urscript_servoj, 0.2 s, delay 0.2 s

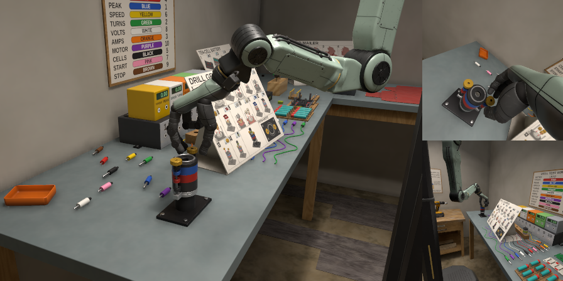R joints -42 0 108 -26 -82 44, 481 261 146, 0 0 -100, 100 -7 0, 32, tips 19 30 149, 31 82 150, 8 82 150, -13 48 80. Torso joints 819. Base. Camera 226 1009 443, 26 -91 -34, -96 -28 1
servoj([-0.7374, 0.0016, 1.8820, -0.4581, -1.4226, 0.7712])
rq_move(184)
set_thumb([0.019, 0.030, 0.149])
set_index([0.031, 0.082, 0.150])
set_middle([0.008, 0.082, 0.150])
set_ring([-0.013, 0.048, 0.080])
set_torso([0.819])
set_base([0.000, 0.000, 0.0000])

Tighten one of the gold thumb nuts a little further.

servoj([-0.7379, 0.0021, 1.8811, -0.4587, -1.4229, 0.7720])
rq_move(212)
set_thumb([0.019, 0.037, 0.149])
set_index([0.031, 0.074, 0.150])
set_middle([0.008, 0.074, 0.150])
set_base([0.000, 0.000, -0.0001])
